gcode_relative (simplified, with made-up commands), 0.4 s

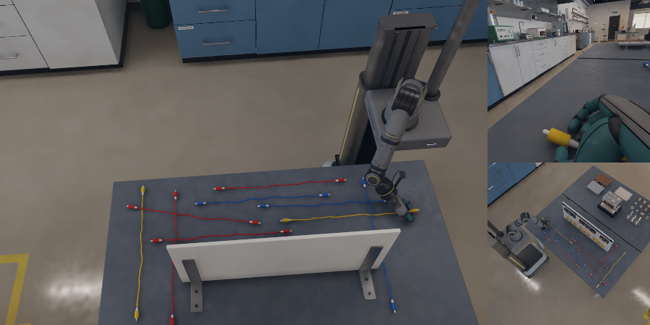R 458 -32 -1, 1 74 -68, 100 -2 0, 14, tips 15 21 90, 15 57 91, 5 37 63. Base. Camera 1186 -670 1574, -54 0 -84, 6 100 -3

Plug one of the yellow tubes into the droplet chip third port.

G91 G1 X0.0 Y0.0 Z0.0 A0.0 B0.0 C0.0 S6.3
M100 (thumb) 0.6 5.1 -0.3
M100 (index) 0.8 -4.7 -0.5
